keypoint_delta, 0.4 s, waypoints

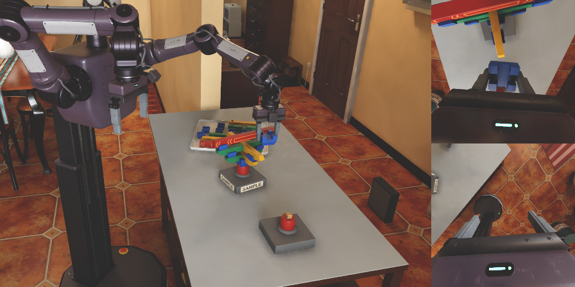R -219 480 1046, 0 100 0, -43 0 -90, 110. L 209 698 1407, 0 100 0, 97 0 25, 57. Base. Camera 977, 1 46 89, 100 -2 0

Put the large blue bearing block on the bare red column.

R499501497500499501500500501 L500499497491501499510501504 B573415502
